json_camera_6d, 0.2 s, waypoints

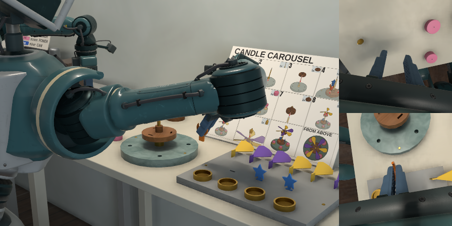R 86 44 1242, -39 69 61, 68 -23 70, 4. L -256 -66 1537, 1 96 29, 30 28 -91, 34. Base. Camera 496, -1 -96 -29
{"right": {"position": [0.086, 0.044, 1.242], "rotation": [-0.618, -0.688, 0.380, 0.681, -0.225, 0.697], "gripper": 0.004}, "left": {"position": [-0.256, -0.066, 1.537], "rotation": [0.953, -0.097, 0.286, 0.302, 0.277, -0.912], "gripper": 0.034}, "base": [0.000, 0.000, 0.000]}

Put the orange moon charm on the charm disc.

{"right": {"position": [0.033, 0.028, 1.280], "rotation": [-0.596, -0.724, 0.347, 0.681, -0.226, 0.697], "gripper": 0.000}, "left": {"position": [-0.256, -0.066, 1.536], "rotation": [0.953, -0.097, 0.286, 0.302, 0.278, -0.912], "gripper": 0.034}, "base": [-0.001, 0.000, 0.000]}
